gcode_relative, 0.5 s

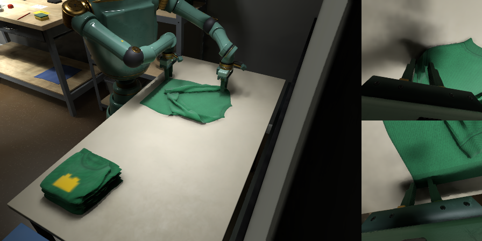R 236 143 22, 0 0 -100, 35 -94 0, 31. L 535 274 28, 1 0 -100, 35 -94 1, 32. Base. Camera 1246 -690 763, -57 52 -63, 67 74 1

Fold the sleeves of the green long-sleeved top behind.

T1 G91 G1 X0.4 Y0.1 Z-4.7
T2 G91 G1 X0.1 Y0.1 Z-7.6
